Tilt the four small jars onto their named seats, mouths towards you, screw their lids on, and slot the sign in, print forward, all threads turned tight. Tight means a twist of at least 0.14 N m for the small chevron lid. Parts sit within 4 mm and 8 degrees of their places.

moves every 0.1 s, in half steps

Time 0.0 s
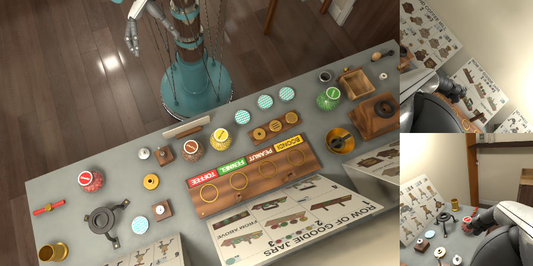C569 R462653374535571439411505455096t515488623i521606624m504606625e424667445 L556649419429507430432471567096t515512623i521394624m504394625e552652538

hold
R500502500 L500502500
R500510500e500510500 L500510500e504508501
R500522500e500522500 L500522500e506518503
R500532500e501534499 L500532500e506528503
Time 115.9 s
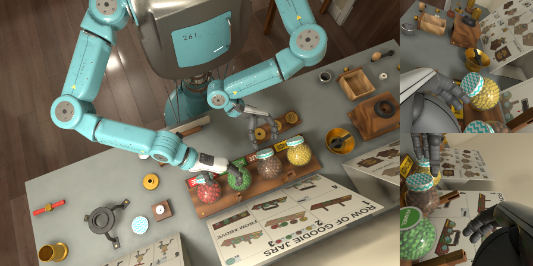C569 R502712290528586457594467496068t515505624i521589625m505588625e398675335 L541717325530552420423463448069t515495625i521412626m504412625e566659373

R383512451493540483500 L516458501487458574500e580476531
R384514450506540487500 L517460499488456573500e574474534
R384518450516540491500 L517460499490456571500e570478539
R384520447527540494500 L515458498491454570500
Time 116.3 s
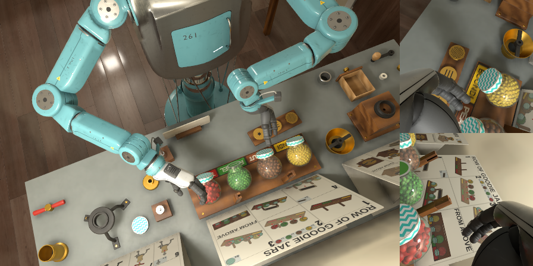C569 R478714280524584452585458469068t515505624i521589625m505588625e383677346 L544709326525559423472428436069t515495625i521412626m504412625e581654380

R387522447534540498500 L517460499492452568500
R391524448541540502500 L517462499492452568500
R395528449546538506500 L518460498491452567500e555528552
R398534449547538510500 L518460498494450567500
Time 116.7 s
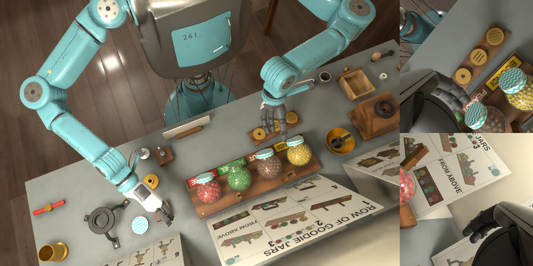C569 R454720269512595472572473436068t515505624i521589625m505588625e379671347 L547700326520565427533425442069t515495625i521412626m504412625e594657391

R405544453547536513500 L520460496495448565500
R421554462539526511500 L520460496495448565500
R439560472525516509500 L518462498496448564500
R464558484512510505500 L518462498498446562500
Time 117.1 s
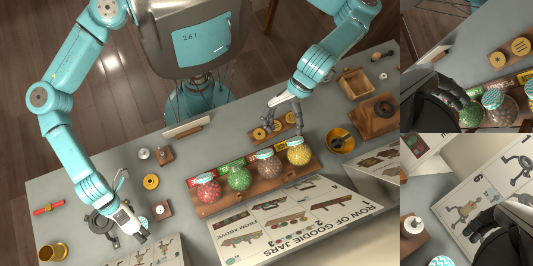C569 R437731262502600499559498419068t515505624i521589625m505588625e385672342 L550692325515571431581452467069t515495625i521412626m504412625e602662402

R485548492 L517462496498444562500
R497528497 L515462498499448555500
R499510499499500501500 L515464498500456548500
L513468498500468535500
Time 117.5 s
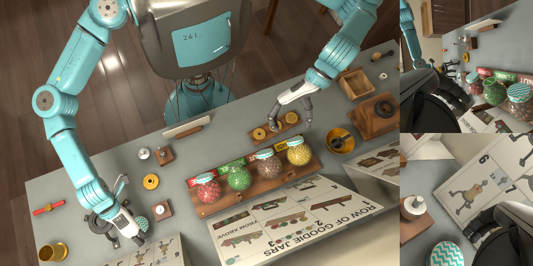C569 R435737261501600500557500418068t515505624i521589625m505588625e387674342 L554684325510576435599489503069t515495625i521412626m504412625e607666412

L513472498501480523500
L508484500501490511500e506492511
L504494498499496504500
hold
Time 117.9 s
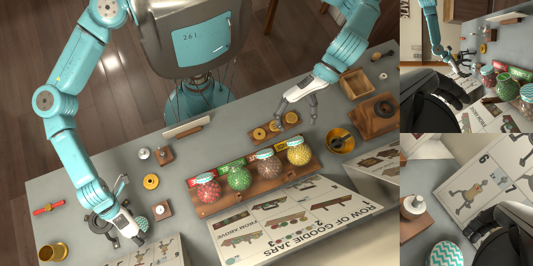C569 R435737261500600500557500418068t515505624i521589625m505588625e387674342 L555680325508577436599500512069t515495625i521412626m504412625e608665414

hold
hold
hold
R500508500
R500516500
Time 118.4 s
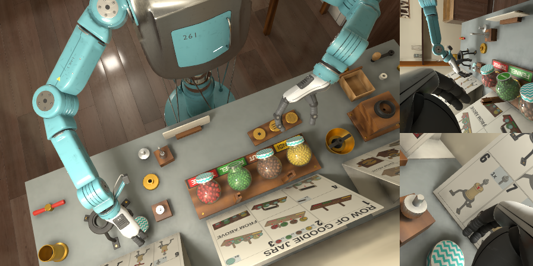C569 R435738261500600500557500418068t515505624i521589625m505588625e387675342 L555680325508577436599500512069t515495625i521412626m504412625e608665414

R501524501
R499526501
R497524500
R500520500
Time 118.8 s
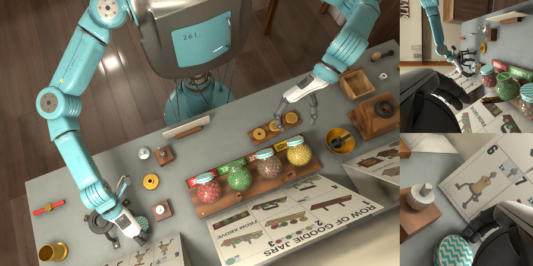C569 R434743261500600500557500418068t515505624i521589625m505588625e388677342 L555680325508577436599500512069t515495625i521412626m504412625e608665414

hold
hold
hold
Rt500505500i500497500m500497500 Lt500498500i500502500m500503500
Rt500507500i500495500m500495500 Lt500493500i500508500m500508500
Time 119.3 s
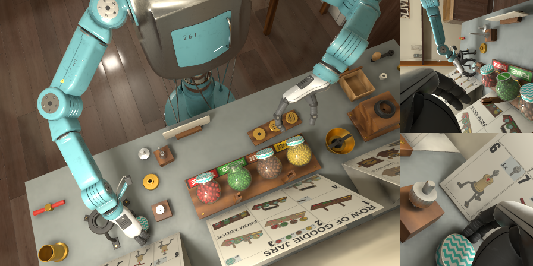C569 R435744261500600500557500418064t515507624i521587625m505586625e389677342 L555680325508577436599500512066t515494625i521413626m504413625e608665414

Ri500495500 Lt500489500i500511500m500511500
Rt500505500i500495500m500495500 Lt500490500i500504500m500505500
Rt500505500i500495500m500495500 Lt500497500i500504500m500504500
Ri500495500m500495500 Lt500497500
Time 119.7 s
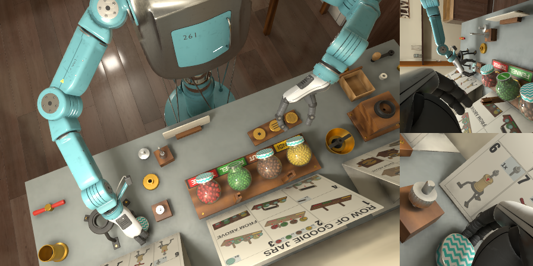C569 R435744261500600500557500418053t515513624i521582625m505580625e389677342 L555680325508577436599500512048t516485625i521421626m504422625e608665414

Rt500499500i501500500m500495500 Lt500497499i500505499m500503499
Ri500501500m500496500 Lt500499500i500501500m500501500
Rt500505500i500497500m499500500
Rt500514499i499492500m500499500
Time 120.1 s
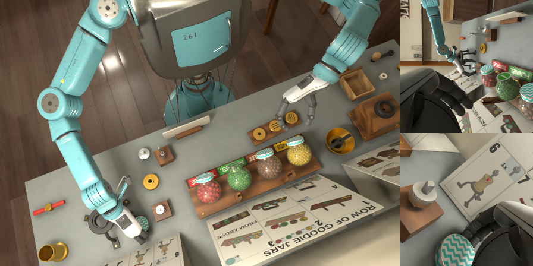C569 R435744261500600500557500418052t515513624i521581625m504578625e389677342 L555680325508577436599500512046t516484625i521423626m504423625e608665414

Rt501521497i499487498m500496499
Rt501520497i499487498m500494499
R500498500t502520497i500485498m500492499 L499502499
R500480500499498501500 L487510491503500503500
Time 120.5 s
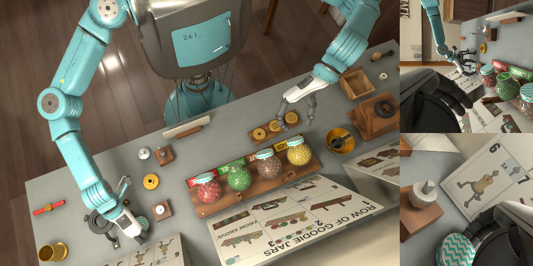C569 R435744261500600500557500418049t515515624i521580625m504577625e389677342 L555681324508577436599500512046t515484625i521423626m504423625e608665414

R504456498497494500500 L476522481506498505500t500499500
R518430498496482499500m500494498 L463534469515496511500
R533416500491464498500 L453544460524494519500
R545412503484442499500 L442552451530492524500
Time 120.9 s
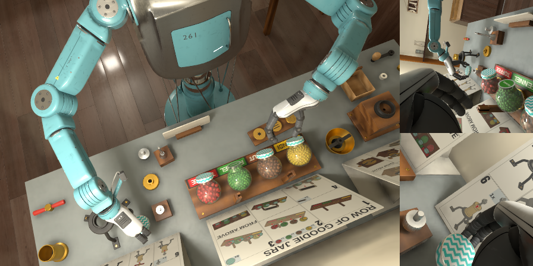C569 R439729261501600495571495430049t515515624i522580625m504577625e387673342 L546689318501585447598509516045t516483625i521423626m504423625e603668406

R551418506480426501500 L438560447534490525500
R557426511478418504500 L436562445537490525500
R559432515475416507500 L436564445537488525500
R562438521475416510500e537482471 L436564445537488525500
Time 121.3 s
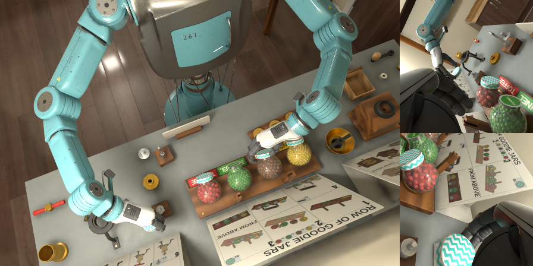C569 R451713263505598479598491483049t515515624i522580625m504577625e391671338 L533702307487595471594521528045t516483625i521423626m504423625e589673392

R565442526474418514500e541478469 L439566448535488524500
R568450532473418518500e544478472 L449564455529490518500
R570456539471418520500e545478473 L460560464522492512500
R569462546471420523500 L476550479512496505500
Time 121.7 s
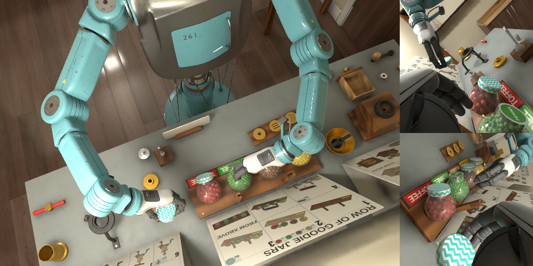C569 R466703270510593464591507542049t515515624i522580625m504577625e400666332 L522715299477597490589526538045t516483625i521423626m504423625e571675380

R568468550470424527500 L490538491503498503500
R568478556469426531500 L499522499
R567484563469426534500
R564492566468428536500
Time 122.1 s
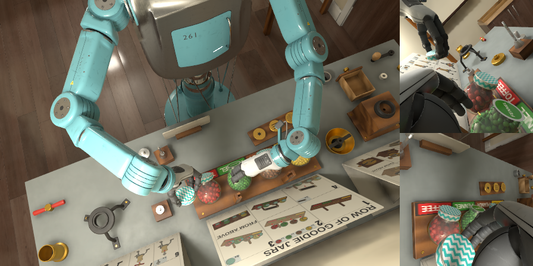C569 R480698282514585449552538577049t515515624i522580625m504577625e409662328 L522719299476597490589526538045t516483625i521423626m504423625e568677379

R560500568468430539500
R558508571467432543500
R555514574466434544500e557482487
R554522575466436547500e566482489
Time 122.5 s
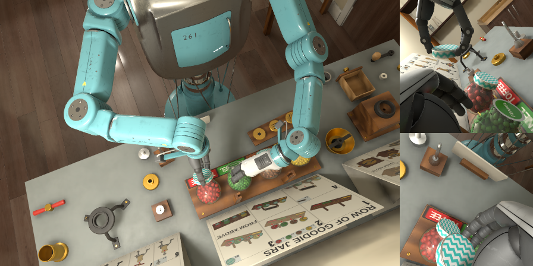C569 R492700296517575436496565575049t515515624i522580625m504577625e420659325 L522719299476597490589526538045t516483625i521423626m504423625e568677379

R549528574464438549500
R546534574465440551500e588486498
R546540574463444553500e602462503
R546548574463448556500e624444515
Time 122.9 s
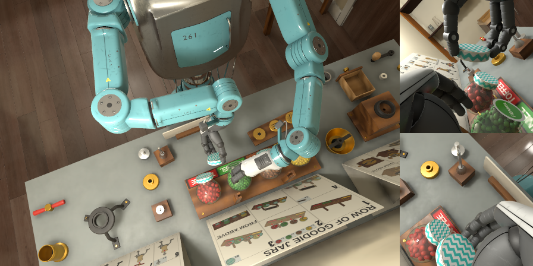C569 R502707311521563425443570542049t515515624i522580625m504577625e438655325 L521719298476597490589526538045t516483625i521423626m504423625e568677379

R543558568465454554500e635468530
R541566547473466543500e617510538
R539568522482478529500
R529552494492488515500
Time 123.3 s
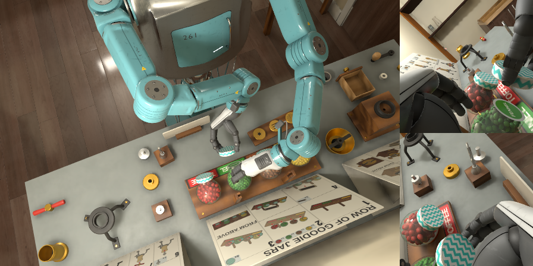C569 R510720319522554419418555515049t515515624i522580625m504577625e462654332 L522719298476597490589526538045t516483625i521423626m504423625e568677379

R519532479
R509514481500500500500
hold
hold
hold
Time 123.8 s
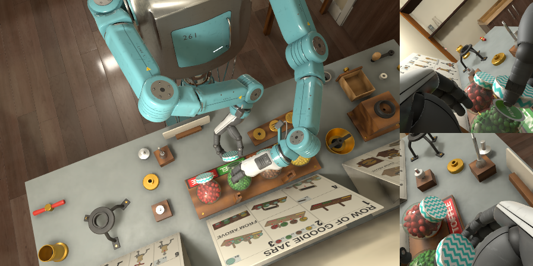C569 R512723316522554419418555514049t515515624i522580625m504577625e464656333 L522719299476597489589526538045t516483625i521423626m504423625e568677379

hold
R502506489 L500512500
R506510481499500499500e499516501 L501524501
R506512481 L501526501
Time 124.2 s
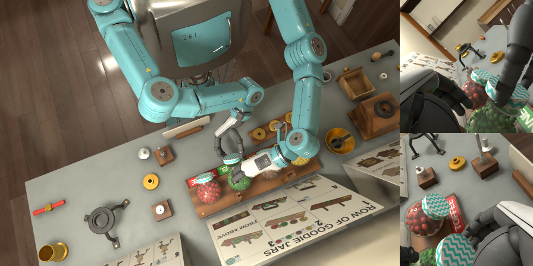C569 R513724314522554419418555514049t515515624i522580625m504577625e464658333 L522722299476597489589526539045t516483625i521423626m504423625e567678380

R505510483 L499522501
R505508486 L499516501
R504506490e497514500 L500512500501500499500
R501506493
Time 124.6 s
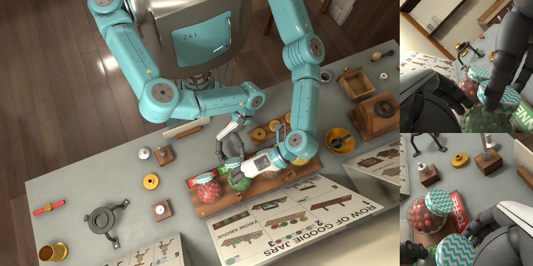C569 R514725312523553419418556514049t515515624i522580625m504577625e464660334 L522724299476597489589526539046t515483625i521423626m504421625e566679380

R497508495
R497508495497498497500 Lm500502500
R494508495496496496500t501521496i498486498m501495499 Lm500503500
R495508493493492493500 Lt499500499
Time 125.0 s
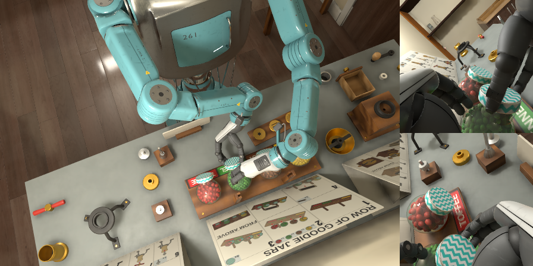C569 R514727311526551418419558510049t515514624i521579625m504576624e463661333 L522724299476597489589526539046t515483625i521423626m504421626e566679379

R497506492491490492500 Li499501499m501504499
R499506489493492493500
R502506489496496496500
R501504490 Lt500497500i500502500m500502499
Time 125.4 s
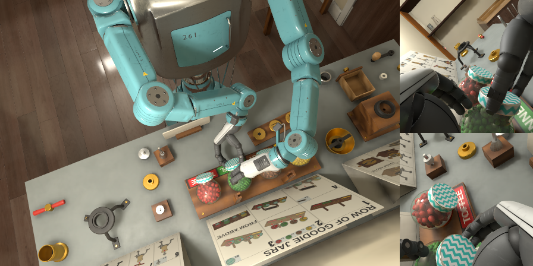C569 R514727310532546417421562503048t515515624i520579625m504576624e460661332 L521724298476597489588526539047t514484624i520423625m504421625e566679379

Lt501493500i500504500m500503499
Lm500503500
Lt501495500m500504500
hold
R501498499501502501500
R499492507503504503500
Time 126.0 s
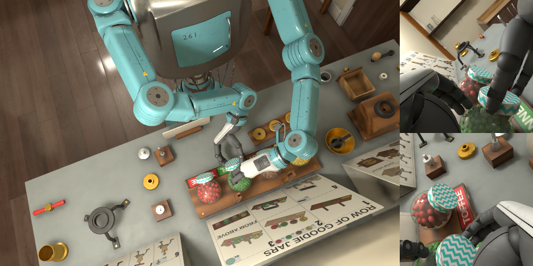C569 R514727310531547418421561505049t515515624i520579625m504577624e460661332 L522724298476597489589526539045t515483624i521424625m504421625e566679379

R497486516504506504500
R496480523506508508500 Lt500496500m501503500
R496482526506510508500 Lt500497500i500503500
R497484521506508505500 Li500502500
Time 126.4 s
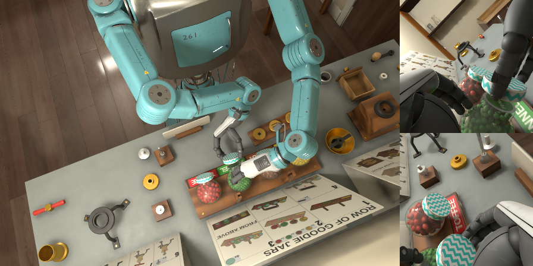C569 R512723315524552418419557512049t515515624i520579625m504577625e462660333 L522724298476597489589526539046t515483624i521423625m504421626e566679379

R498490514504504504500 Lt500498500
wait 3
Lt499498500
hold
R500502500
hold
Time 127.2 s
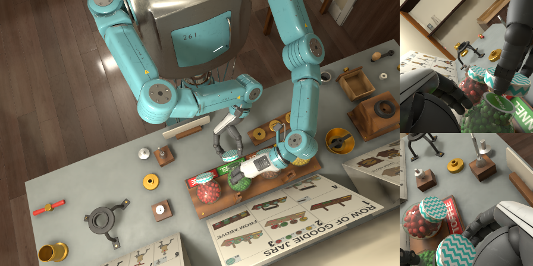C569 R512723317523553418418556513049t515515624i520579625m504577625e463659333 L522724298476597489588526539046t515483624i521423625m504421626e566679379

hold
hold
R505506486492508503500e513518509
R509512475485512505500e522532517
R510514477489510503500e515534516
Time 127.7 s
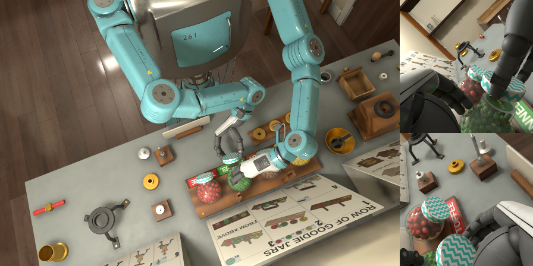C569 R513724314518549415418555514049t515515624i520579625m504577625e465663335 L522724298476597489588526539046t515483624i521423625m504421626e566679379

R508510483e503524508
R505508486e499518504
R505508488e499514501
R502506491e500504500
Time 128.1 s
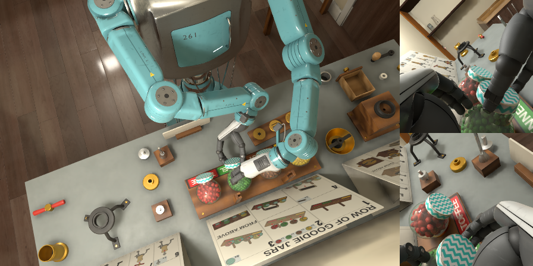C569 R514725311516548414418555515049t515515624i520579625m504577624e466667336 L522724298476597489588526539046t514483624i521424625m504421626e566679379

R497508495e499496499
R494506495499496499500
R494506495496494496500
R495506493493492493500
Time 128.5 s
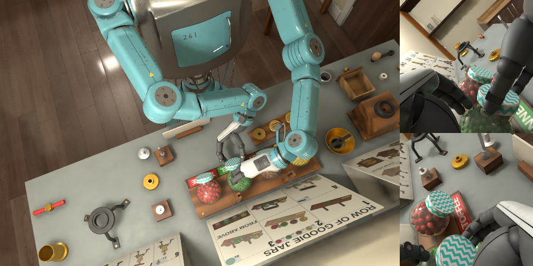C569 R514726310520546413418556512049t514514624i520579625m504576624e465666335 L522724299476597489588526539046t514483624i521423625m504421626e566679379

R497508492491492492500 Lt500498500i500502500
R499508489493492493500i500487498m501496500
R501506487496496496500
R502502489497498497500 Lm500502500
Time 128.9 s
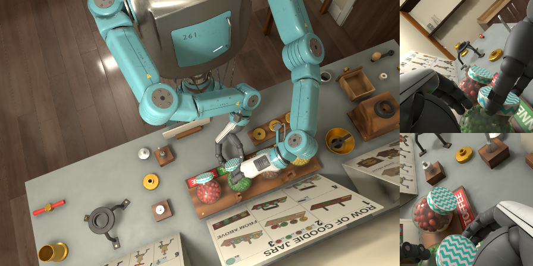C569 R514727310526541413420560505049t514515624i521579625m505577624e462667334 L522724298476597489588526539046t514483624i521423625m504421626e566679379

hold
Li500501500
R501502493
Lt501499500
R500500497500502500500
R499494504503504503500
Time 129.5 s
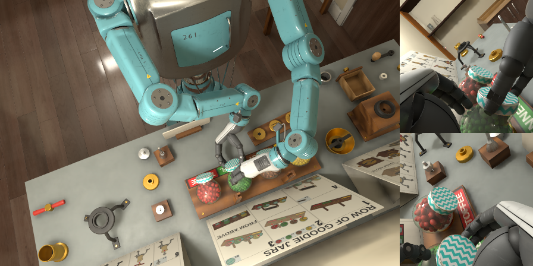C569 R514727310525541413421560505049t514515624i521579625m505577625e462667334 L522724298476597489588526539046t514483624i520423625m504420626e566679379

R498486514506506505500
R496480523506508508500 Lm500503499
R494482527506508508500 Lt501498500
R496486523505508507500
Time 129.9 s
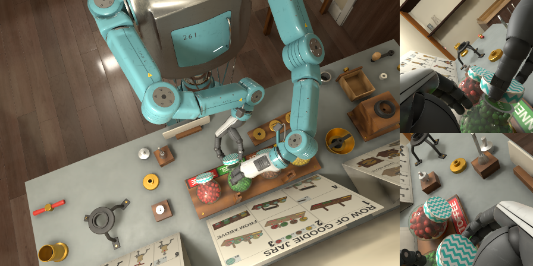C569 R512724314519546413418556512049t514515624i521579625m505578625e464666335 L522724298476597489588526539046t514483624i520423625m504420625e566679379

R498490514504506504500e503508503 Lt501497500i500502500
Lm500504500
hold
Rt504521497m500494499
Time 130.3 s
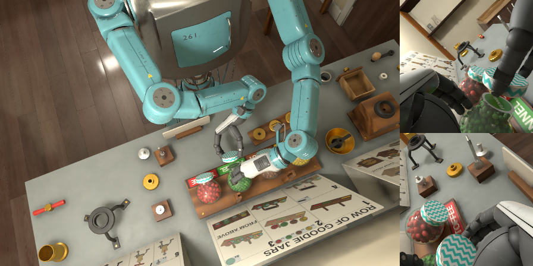C569 R512723316516548414417555515049t514515624i521579625m505578625e464667335 L522724298476597489589526539046t514483624i520423625m504421626e566679379

Lm500503500
R500502497497500500500 Lt501498500
R504506487492500500500e503514505 Lt501499500
R506512478487500502500e503526511 Li500501500
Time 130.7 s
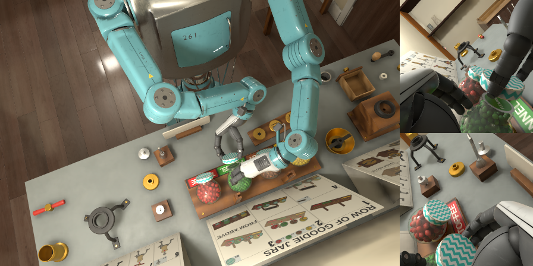C569 R513723314516544412417555512049t516515624i521580625m504577625e465668336 L522724298476597489589526539046t514483624i520423625m504420626e566679379

R509514478490500502500e503526511
R508512483e499520507
R505510486499500499500e497516503 Lm500502500
R502506489t501520496e497510503
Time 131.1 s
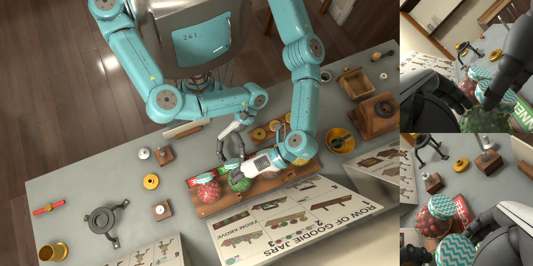C569 R514725310516541410417555511049t516515624i521580625m504577625e465672337 L522724298476597489588526539046t514483624i520423625m504420626e566679379

R501506493e499504501
R497508495e499496499
R497508495499498499500
R495508493497496495500
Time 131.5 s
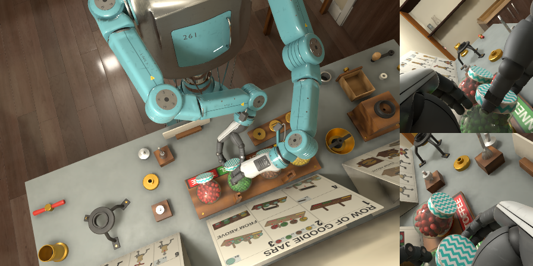C569 R514726310518540410418556509049t516515624i521580625m504577625e465672337 L522724298476597489588526539046t514483624i520423625m504420626e566679379

R495508493494492492500
R497508492491490492500
R499506489493492493500
R502506489496496496500t500521497
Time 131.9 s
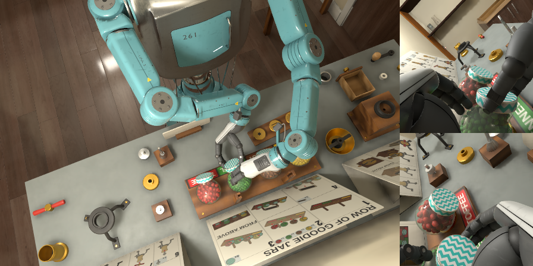C569 R514727309525535410421561502049t515515624i521579625m504577625e462672336 L522724298476597489588526539046t514483624i520423625m503420626e566679379

hold
R501502490
R501502490500500500500
Lt500499500m501503499
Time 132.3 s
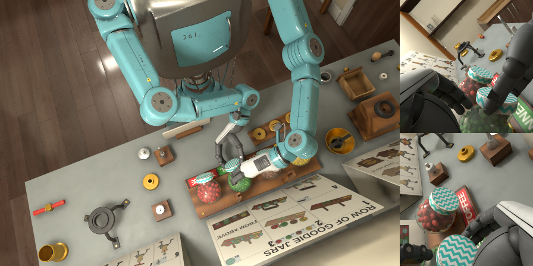C569 R514727309526535410421561501049t515515624i521579625m504577625e461673336 L522724299476597489588526539047t514483624i520423625m504420626e566679379

Lt500498500
R500498494500502500500
R499494501503504503500 Li501502500
R496486513505506507500 Lt501497499m500504499
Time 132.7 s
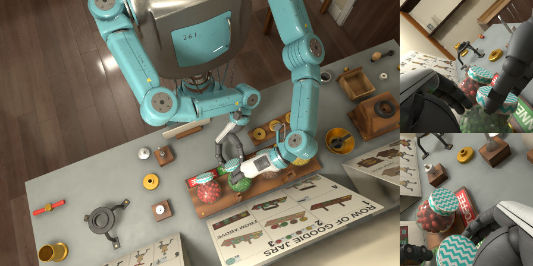C569 R513727310524536410420560503049t514515624i521579625m504578625e461672336 L522724298476597489588526539047t515483624i521423625m504420626e566679379

R494480522506510508500
R496482526506510508500 Lt500496500i500503500
R494486522505508507500 Lt500495500
R496490513504504504500 Li500504500m500505500
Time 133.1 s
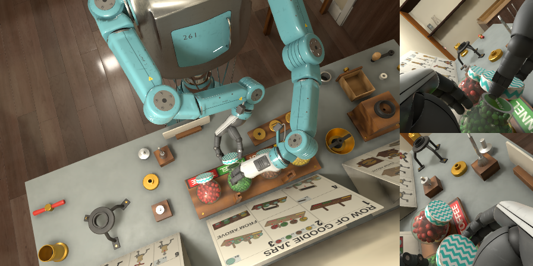C569 R512723315517541410417556510049t514515624i521579625m504578625e463672336 L522724298476597489588526539046t515483624i521424626m504420625e566679379

Li500503499m500504499
Lt500497500m500503500
R500500500 Lt500498500i500501500
hold
R501502501499502501500t503521496 Lt500497500i500502500
